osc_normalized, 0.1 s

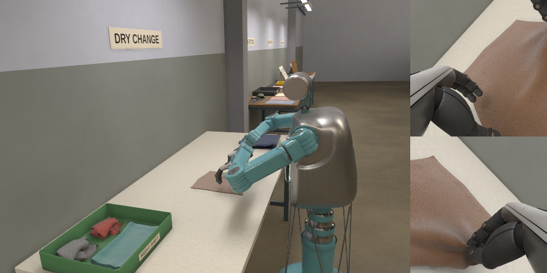R 490 -159 853, 4 0 -100, 100 -1 4, 0, tips 14 36 125, 22 51 126, 6 51 126. L 475 42 850, 2 -1 -100, -99 13 -3, 62, tips 15 -8 125, 21 -86 125, 4 -85 125. Base. Camera 9 1553 1539, 34 -90 -26, -94 -34 -5

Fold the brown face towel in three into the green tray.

[0.000, 0.000, 0.000, 0.000, 0.000, 0.000, 1.00, 0.000, 0.000, 0.000, 0.000, 0.000, 0.000, 0.000, 0.000, 0.000, 0.001, 0.001, -0.035, 0.003, 0.006, 0.036, -0.31, 0.000, 0.000, 0.000, 0.000, 0.000, 0.000, 0.000, 0.000, 0.000, 0.000, 0.000, 0.000]
